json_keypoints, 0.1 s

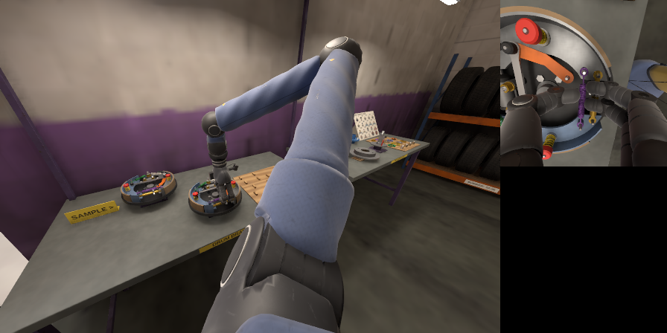R 348 -679 86, -2 -2 -100, -70 72 0, 7, tips 0 -17 158, 15 13 159, -15 12 158. Base. Head -76 27. Camera 74 -97 577, 22 -86 -46, -97 -24 0
{"arm": {"points": [350.5, -676.4, 206.1, 357.4, -688.3, 86.2, 338.6, -669.1, 86.2], "thumb": [0.0, -17.0, 158.2], "index": [15.2, 12.5, 159.1], "middle": [-15.2, 12.2, 158.3]}, "base": [0.0, 0.0, 0.000], "head": [-1.324, 0.468]}

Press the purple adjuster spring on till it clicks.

{"arm": {"points": [350.3, -675.9, 205.4, 361.9, -692.8, 85.4, 333.8, -664.0, 85.4], "thumb": [0.0, -25.5, 158.7], "index": [15.2, 22.5, 159.5], "middle": [-15.2, 22.2, 158.8]}}
